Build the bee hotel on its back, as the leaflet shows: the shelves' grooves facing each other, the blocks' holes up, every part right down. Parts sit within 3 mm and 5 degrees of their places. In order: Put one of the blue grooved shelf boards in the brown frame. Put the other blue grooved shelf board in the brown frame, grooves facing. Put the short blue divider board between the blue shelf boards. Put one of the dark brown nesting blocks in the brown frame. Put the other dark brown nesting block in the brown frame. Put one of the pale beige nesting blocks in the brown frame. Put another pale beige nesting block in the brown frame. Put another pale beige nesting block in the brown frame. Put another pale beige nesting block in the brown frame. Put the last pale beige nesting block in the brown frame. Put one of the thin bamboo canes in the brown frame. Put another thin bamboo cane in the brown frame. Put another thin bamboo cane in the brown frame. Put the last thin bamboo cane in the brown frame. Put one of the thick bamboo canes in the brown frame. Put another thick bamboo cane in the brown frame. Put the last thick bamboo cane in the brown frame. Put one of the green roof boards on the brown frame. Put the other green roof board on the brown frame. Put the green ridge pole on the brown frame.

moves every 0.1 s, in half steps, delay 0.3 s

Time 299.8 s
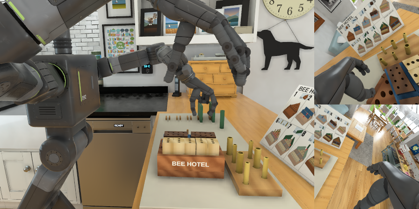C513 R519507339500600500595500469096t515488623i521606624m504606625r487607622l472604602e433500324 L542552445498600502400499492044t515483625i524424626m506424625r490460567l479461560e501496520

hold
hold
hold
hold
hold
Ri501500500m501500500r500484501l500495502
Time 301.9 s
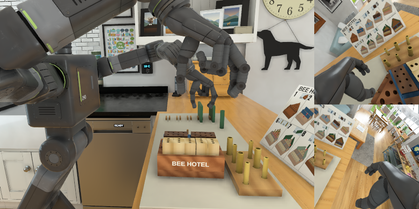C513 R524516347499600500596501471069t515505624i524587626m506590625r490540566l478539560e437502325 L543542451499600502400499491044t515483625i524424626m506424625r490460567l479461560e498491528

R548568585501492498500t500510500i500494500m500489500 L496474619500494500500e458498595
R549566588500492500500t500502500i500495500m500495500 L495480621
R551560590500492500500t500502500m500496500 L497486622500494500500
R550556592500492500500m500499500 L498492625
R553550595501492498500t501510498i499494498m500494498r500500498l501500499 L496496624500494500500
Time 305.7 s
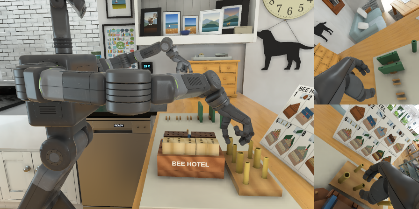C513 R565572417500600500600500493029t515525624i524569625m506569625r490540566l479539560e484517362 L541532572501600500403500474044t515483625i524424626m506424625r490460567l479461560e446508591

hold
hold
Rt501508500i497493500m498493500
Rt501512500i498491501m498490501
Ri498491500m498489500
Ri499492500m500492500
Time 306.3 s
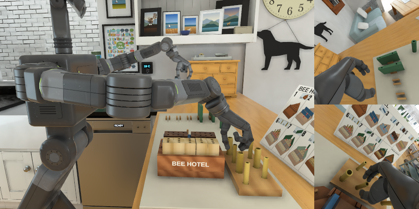C513 R564575417499600500600501493029t515525624i524569625m506569625r490540566l479539560e484518362 L541532572501600500403500474044t515483625i524424626m506424625r490460567l479461560e446508591

Rm500496499
Ri500495499m500497499
Rt499504499i500493498m500496498
Rt499505499i500492498
Rt499507498i500491497m501496498
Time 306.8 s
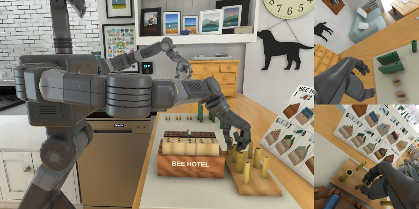C513 R565575417499600500600501493008t516535625i521558626m504557626r490540566l479539560e484518362 L541532572500600500403500474044t515483625i524424626m506424625r490460567l479461560e446508591

Rt500510497
Rt500512496i499494497
hold
hold
R498478499
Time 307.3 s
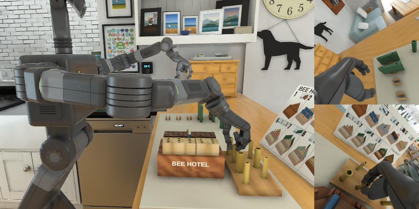C513 R565575417499600500600501493005t515534625i522554625m504555625r490540566l479539560e484518362 L541532572500600500403500474044t515483625i524424626m506424625r490460567l479461560e446508591

R498456499t499503500i500502501m499499500
R498422499t500504499i499503501
R492402499t500506499i499503501m499498499
R473388510500496500500t501507498i499501500m500497498
R451396523500494500500t501507498i500498500m501495498
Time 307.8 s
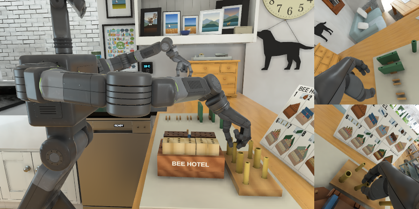C513 R565570417499600500600501493006t514535625i521556626m504557626r490540566l479539560e484515362 L541532572500600500403500474044t515483625i524424626m506424625r490460567l479461560e446508591

R428412536500490500500i500495499m502494497
R410432544500488500500
R397460550499486502500
R391482555499486502500t499500500m500499500
R387496555499486502500m499498500
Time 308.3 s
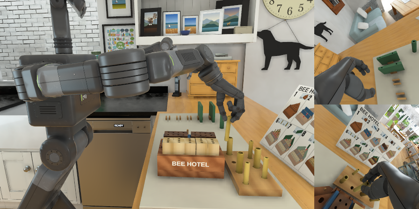C513 R552545423500600500600500498006t516536625i521557626m504557625r490540566l479539560e481504359 L541532572500600500403500474044t515483625i524424626m506424625r490460567l479461560e446508591

R387500555500486500500t498502499m499497500
R391502555502486501500t499505498m499496499
R399502551501486503500t499507497m500496498
R420504539t500509497m501496497
R446504525499494502500
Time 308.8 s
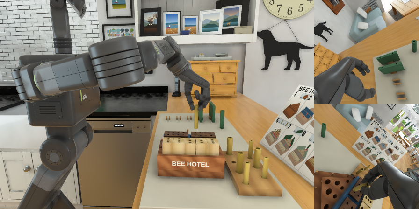C513 R529543435501600500600499509007t515534625i521556626m503556626r490540566l479539560e480501357 L541532572500600500403500474044t515483625i524424626m506424625r490460567l479461560e446508590

R473504511
R489500502
hold
hold
hold
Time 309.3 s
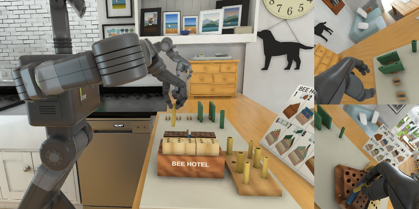C513 R515544443500600500599500515006t515536624i521556626m504556625r490540566l479539560e481500360 L541532572500600500403500474044t515483625i524424626m506424625r490460567l479461560e446508590

hold
R496500499500500494500e498492499
R496506501501500490500
R494518500502500484500
R494532500502500482500
R494550498
R496560499
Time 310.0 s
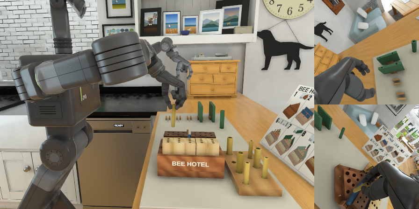C513 R515546443505600500599495515006t515536624i521556626m504556625r490540566l479539560e481500359 L541532572500600500403500474044t515483625i524424626m506424625r490460567l479461560e446508590

R499558497501500498500
R499544497
R499522497
hold
hold
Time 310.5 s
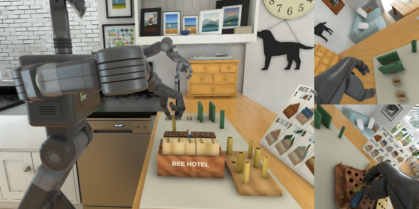C513 R515557443511599501598489515006t515536624i521556626m504556625r490540566l479539560e482507359 L541532572501600500403500474044t515483625i524424626m506424625r490460567l479461560e446508590

R496498499
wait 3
R499498497501500503500
R499498497502500505500
R499498496504500506500
R499498496504500506500
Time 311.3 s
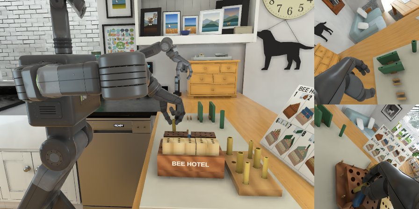C513 R514559443511599501598489515006t515536624i521556626m504556625r490540566l479539560e482508359 L541532572500600500403500474044t515483625i524424626m506424625r490460567l479461560e446508590

hold
hold
hold
R498500499
R498502499
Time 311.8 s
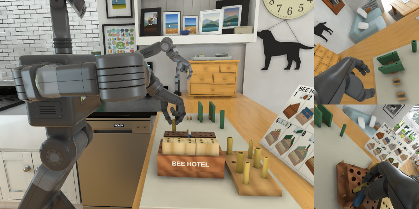C513 R515559443507600503599492514006t515536624i521556626m504556625r490540566l479539560e481508358 L541532572501600500403500474044t515483625i524424626m506424625r490460567l479461560e446508590

hold
R497502497
R497504497
R497506497
R499504497
R499502497
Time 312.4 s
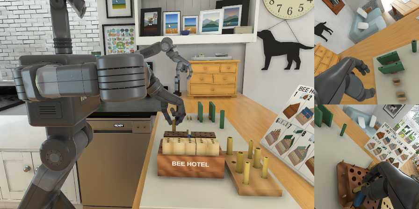C513 R515560443507600503599492514006t515536624i521556626m504556625r490540566l479539560e481509358 L541532572500600500403500474044t515483625i524424626m506424625r490460567l479461560e446508590

R498502499
R498502499
hold
R499500497
R497502497
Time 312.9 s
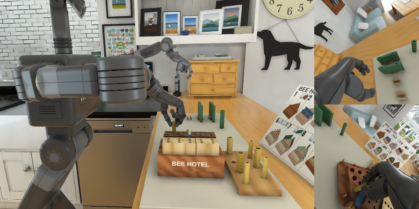C513 R515562443507600503599492514006t515536624i521556626m504556625r490540566l479539560e482510358 L541532572500600500403500474044t515483625i524424626m506424625r490460567l479461560e446508590

R497502497
R497502497
R498502499
R498504499
R498506499
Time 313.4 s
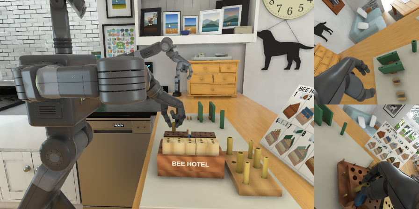C513 R515562443507600503599492514006t515536624i521556626m504556625r490540566l479539560e482510358 L541532572501600500403500474044t515483625i524424626m506424625r490460567l479461560e446508590

R499510497
R497512497
R497512497
R497512497
R498510499
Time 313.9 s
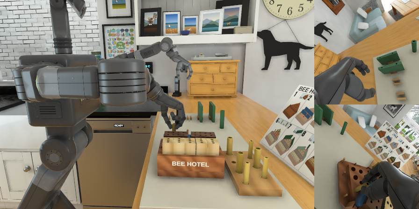C513 R515565443507600503599492514006t515536624i521556626m504556625r490540566l479539560e482511358 L541532572500600500403500474044t515483625i524424626m506424625r490460567l479461560e446508590

R498510499
R498510499
R499512497
R499510497
hold
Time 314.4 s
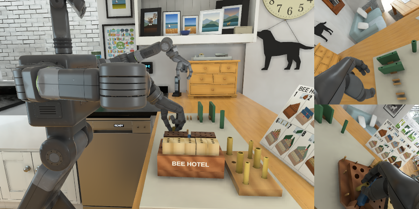C513 R515568443507600503599492514006t515536624i521556626m504556625r490540566l479539560e482513358 L541532572501600500403500474044t515483625i524424626m506424625r490460567l479461560e446508590

Rt499502500m501499500
hold
Rt499504500
Rt500505500m501498500
Rt500502500i500499500m500499500
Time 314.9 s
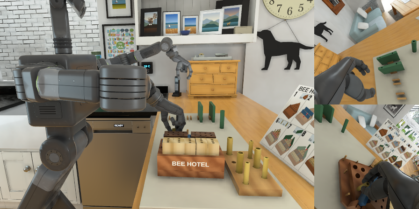C513 R515569443507600503599492514007t514535625i521556626m504557626r490540566l479539560e482514358 L541532572501600500403500474044t515483625i524424626m506424625r490460567l479461560e446508590

R497500497t500500499i500501500m500500499
Rt500499499i500501500m499501499
Rt500498500i500502500m499502500
Rt500497500i499503500m500503500
Rt500495500i499505500m500505500
Rt500491500i501511500m501509500
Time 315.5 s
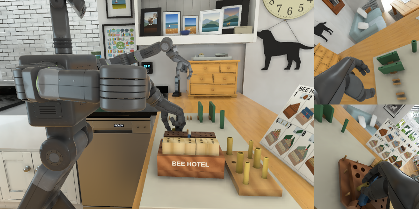C513 R515569443507600503599492514009t514534625i521557626m504558625r490540566l479539560e482514358 L541532572501600500403500474044t515483625i524424626m506424625r490460567l479461560e446508590

R498496499i502510500m501509500
R498482499t501496500i503507500m502506500
R501462498
R522452491500502500500
R551452482499504502500
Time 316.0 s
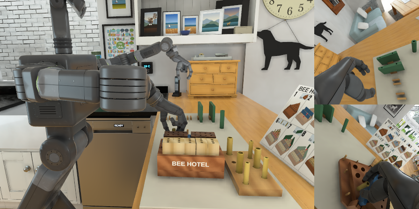C513 R515569443507600503599493514028t514525625i522568626m505568625r490540566l479539560e482514358 L541532572501600500403500474044t515483625i524424626m506424625r490460567l479461560e446508590

R587466471499508504500
R608482466499510504500
R617496463499512504500
R620498462499512502500
R620498462499512502500
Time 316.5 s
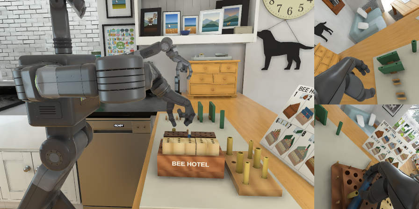C513 R526560440506600502599494511030t515525625i523569626m506569625r490540566l479539560e481509358 L541532572501600500403501474044t515483625i524424626m506424625r490460567l479461560e446508590

R620498462499512502500
R617502463499512502500
R617506463499512502500
R613516464499512502500
R606524466499510502500
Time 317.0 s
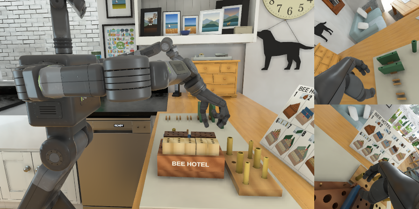C513 R558560430502600501600498500030t515525625i523570626m506569625r490540566l479539560e485510365 L541532572501600500403500474044t515483625i524424626m506424625r490460567l479461560e446508590

R579530475497508501500
R548530483
R520524492
hold
hold
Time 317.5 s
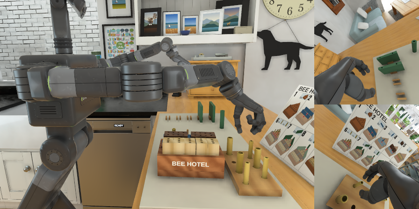C513 R580565424499600500600501493030t515525625i523570626m506569625r490540566l479539560e491514379 L541532572500600500403500474044t515483625i524424626m506424625r490460567l479461560e446508591

hold
hold
hold
hold
R497512501503502499500
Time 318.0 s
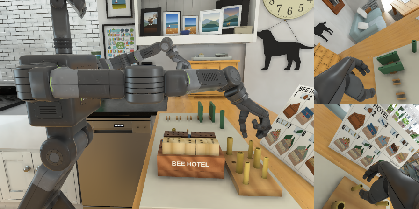C513 R582567423500600500600500493030t515525625i523570626m506569625r490540566l479539560e491515380 L541532572501600500403500474044t515483625i524424626m506424625r490460567l479461560e446508591

R496528501
R496538501
R498534499501500498500
R498522499
hold
hold
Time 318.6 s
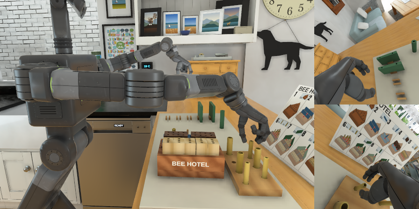C513 R582574424500600501600500492030t515525625i523570626m506569625r490540566l479539560e491518380 L541532572500600500403500474044t515483625i524424626m506424625r490460567l479461560e446508591

hold
Rt501512500i498491501m498490501
hold
Ri499490499m499489499
Ri499492498m500493498
Rm500496499
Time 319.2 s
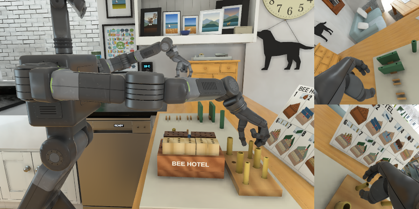C513 R582575424501600501600499492021t516530625i522566627m505565626r490540566l479539560e491519380 L541532572501600500403500474044t515483625i524424626m506424625r490460567l479461560e446508591

Rt500502499i499495499m500496499
Rt500504498i500493498m500495499
Rt500506497i500492498m500495499
Rt500508497i500492498m500495499
Rt500511496
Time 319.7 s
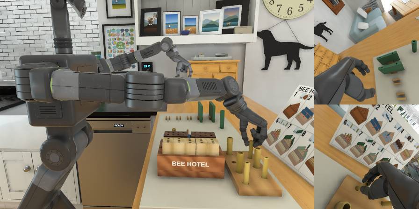C513 R582575424501600501600499492007t516534625i521556626m504556625r490540566l479539560e491519380 L541532572500600500403500474044t515483625i524424626m506424625r490460567l479461560e446508591

Rt499513496i499495497m500498498
hold
hold
R497482497
R497462497
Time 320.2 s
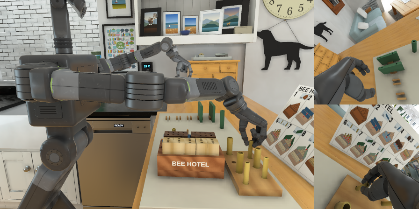C513 R582575424501600501600499492005t515535624i521554625m504555626r490540566l479539560e491519380 L541532572500600500403500474044t515483625i524424626m506424625r490460567l479461560e446508591

R499430497
R494412500
R479396505500496500500
R460400511500490500500
R436410518500484500500
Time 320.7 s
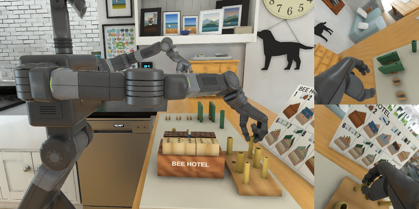C513 R582566424501600501600499492005t514536624i521555625m503556625r490540566l479539560e491514379 L541532572500600500403500474044t515483625i524424626m506424625r490460567l479461560e446508591

R418428522499480502500
R401450526499478502500
R394468530501474503500
R390486533501474503500
R389494532501474503500
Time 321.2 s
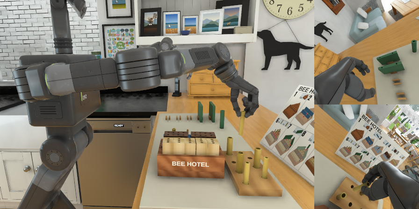C513 R569546428501600500600499503005t514536624i521555625m503556625r490540566l479539560e487503369 L541532572500600500403500474044t515483625i524424626m506424625r490460567l479461560e446508591

R388500534499472502500
R390500533499472502500
R393502532499474502500
R403502527501478503500
R426504522501482503500
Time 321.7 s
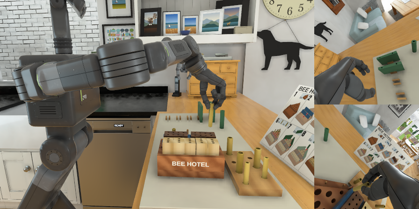C513 R543543436501600500597499525005t514536624i521555625m503556625r490540566l479539560e481502359 L541532572500600500403500474044t515483625i524424626m506424625r490460567l479461560e446508590

R450504514502488501500
R474502508
R489500502
R496498499499498502500
hold
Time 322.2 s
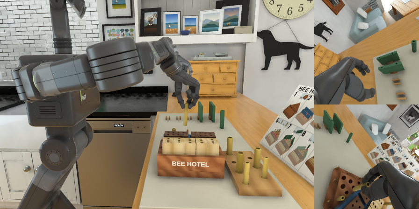C513 R524544442500600501592500539005t514536624i521555625m503556625r490540566l479539560e479502356 L541532572500600500403500474044t515483625i524424626m506424625r490460567l479461560e446508590

hold
hold
R496504499499500496500
R494510498499500491500
R494528498497500490500
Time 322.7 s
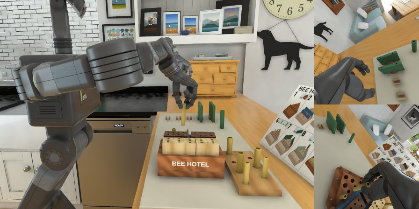C513 R524544442499600500592500540005t514536624i521555625m503556625r490540566l479539560e479502356 L541532572500600500403500474044t515483625i524424626m506424625r490460567l479461560e446508590

R494544498498500493500
R496558499
R497560497
R499546497
R499534497
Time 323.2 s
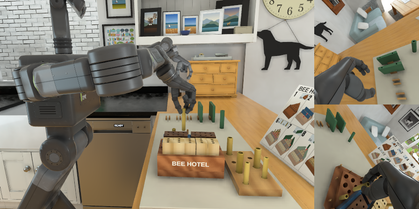C513 R524554442505600499592496540005t514536624i521555625m503556625r490540566l479539560e479506355 L541532572501600500403500474044t515483625i524424626m506424625r490460567l479461560e446508590

R498516499
hold
R496498499
hold
hold
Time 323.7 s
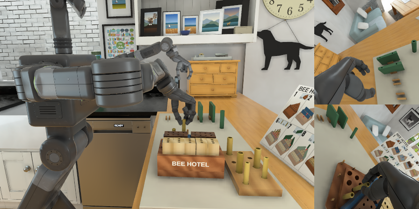C513 R524560442505600499592496540005t514536624i521555625m503556625r490540566l479539560e480510355 L541532572501600500403500474044t515483625i524424626m506424625r490460567l479461560e446508590

hold
R499500497
hold
R499502497
R499502497
R497504497
R497504497
R497504497e500496500
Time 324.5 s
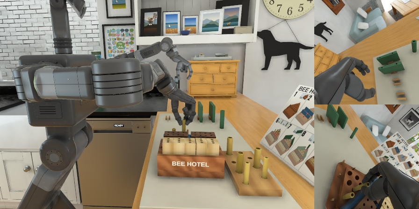C513 R524560442505600499592496540005t514536624i521555625m503556625r490540566l479539560e480511355 L541532572500600500403500474044t515483625i524424626m506424625r490460567l479461560e446508590

R499504497
hold
R498502499
R496500499
R496502499
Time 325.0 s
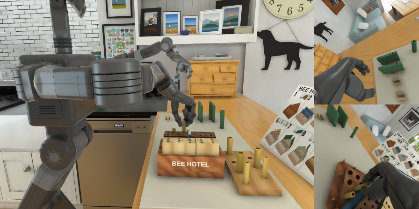C513 R524561442505600499592496540005t514536624i521555625m503556625r490540566l479539560e480511355 L541532572501600500403500474044t515483625i524424626m506424625r490460567l479461560e446507591

hold
R499502497
hold
R499502497
R496504499
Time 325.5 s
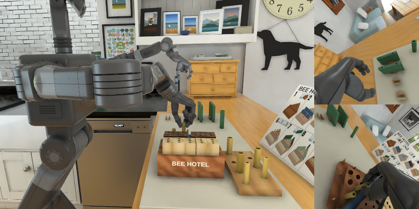C513 R524562442505600499592496540005t514536624i521555625m503556625r490540566l479539560e480511355 L541532572500600500403500474044t515483625i524424626m506424625r490460567l479461560e446507591

R496508499
R496510499
R499510497
R499510497
R499510497
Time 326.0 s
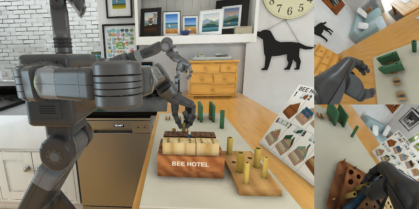C513 R524564442505600499592496540005t514536624i521555625m503556625r490540566l479539560e480512355 L541532572500600500403500474044t515483625i524424626m506424625r490460567l479461560e446507591

R496512499
R496512499
R496512499
R499510497
R499508497
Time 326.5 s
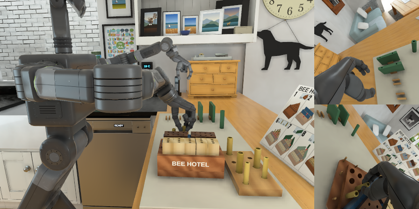C513 R524567442505600499592496540005t514536624i521555625m503556625r490540566l479539560e480514355 L541532572500600500403500474044t515483625i524424626m506424625r490460567l479461560e446507591

hold
hold
Rt499501500i500500501m501499500
Ri500500501m500499500
Rt500499500i500500499m499500500
